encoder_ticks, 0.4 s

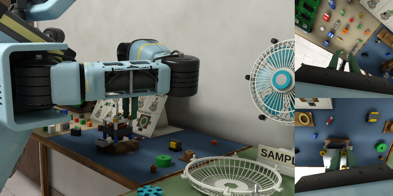R joints 123 29 -82 109 -86 97 -114, 461 -92 119, 0 0 -100, 24 -97 0, 22. L joints 133 71 -82 124 -76 103 -105, 403 332 171, 0 0 -100, 35 -94 0, 29. Torso joints 341. Base. Camera -249 -971 371, 66 73 -17, 75 -66 1
3447,2378,1113,3289,1068,3157,754,22,3557,2857,1115,3458,1179,3224,851,29,341,0,0,2048

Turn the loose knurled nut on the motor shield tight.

3439,2377,1123,3288,1066,3164,209,0,3557,2857,1115,3458,1179,3224,851,29,341,0,0,2048
